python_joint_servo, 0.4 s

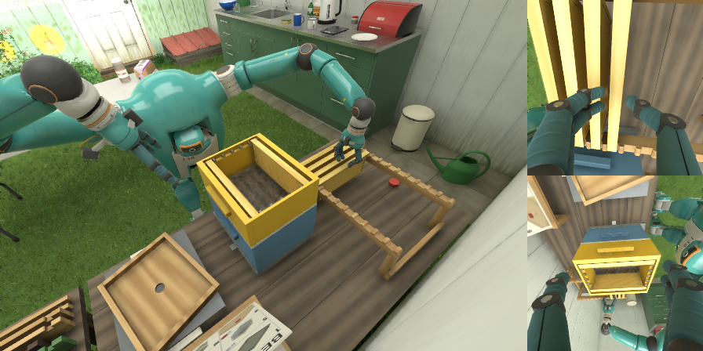R joints 136 77 -80 93 -48 92 54, 459 -161 1185, 0 37 -93, -100 2 0, 126, tips 0 -75 146, 12 74 146, -12 74 147. L joints 117 78 -115 72 -63 75 9, 539 450 890, -9 -1 -100, 100 -1 -9, 29, tips 0 23 146, 12 -22 147, -12 -23 147. Torso joints 426. Base. Camera 949 -186 1528, -61 37 -70, 58 81 -8
right.servo_j([2.365, 1.345, -1.397, 1.632, -0.836, 1.598, 0.946])
right.gripper.move(0.126)
right.move_thumb(0.000, -0.075, 0.146)
right.move_index(0.012, 0.074, 0.146)
right.move_middle(-0.012, 0.074, 0.147)
left.servo_j([2.033, 1.368, -2.007, 1.257, -1.094, 1.306, 0.150])
left.gripper.move(0.029)
left.move_thumb(0.000, 0.023, 0.146)
left.move_index(0.012, -0.022, 0.147)
left.move_middle(-0.012, -0.023, 0.147)
torso.move(0.426)
base.move(0.000, 0.000, 0.000)

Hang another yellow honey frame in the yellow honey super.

right.servo_j([2.366, 1.345, -1.397, 1.633, -0.836, 1.598, 0.946])
right.move_index(0.012, 0.074, 0.147)
right.move_middle(-0.012, 0.073, 0.147)
left.servo_j([1.983, 1.349, -2.003, 1.248, -1.095, 1.260, 0.139])
left.gripper.move(0.028)
left.move_middle(-0.012, -0.022, 0.147)
